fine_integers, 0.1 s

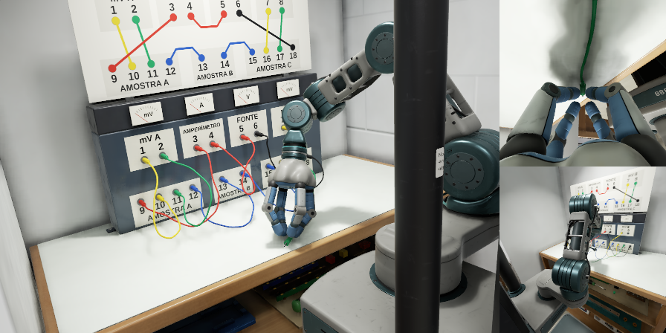R 356 56 35, -25 39 -88, -93 15 33, 20, tips 0 -19 157, 20 0 158, 0 19 158, -19 0 158. Base. Camera -341 549 441, 83 -49 -28, -53 -84 -10
35580,5648,3510,-18789,23428,7409,1986,0,-1937,15729,1963,0,15769,0,1949,15758,-1920,0,15760,0,0,0

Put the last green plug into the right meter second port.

35568,5606,2784,-18757,23440,7350,1786,0,-1690,15728,1701,0,15764,0,1683,15751,-1655,0,15754,-12,0,-3
